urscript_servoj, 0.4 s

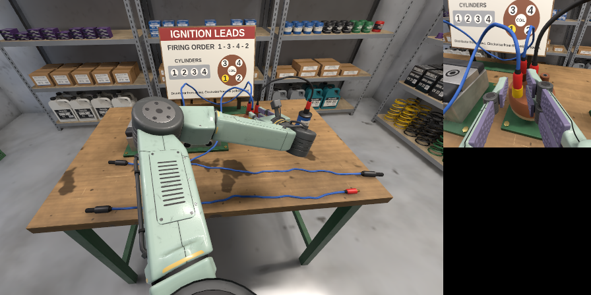R joints -20 107 102 112 153 96 -110, 840 -208 158, 95 20 -23, 21 -98 1, 27. Torso joints 603. Base. Head -6 42. Camera 240 -9 539, 74 -8 -66, -11 -99 0
servoj([-0.3510, 1.8620, 1.7875, 1.9596, 2.6621, 1.6734, -1.9198])
rq_move(197)
set_torso([0.603])
set_base([0.000, 0.000, 0.0000])
set_head([-0.1059, 0.7262])

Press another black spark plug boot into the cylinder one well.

servoj([-0.7072, 1.8853, 1.4752, 2.0854, 2.2744, 1.3285, -1.4986])
rq_move(169)
set_base([0.000, 0.000, 0.0002])
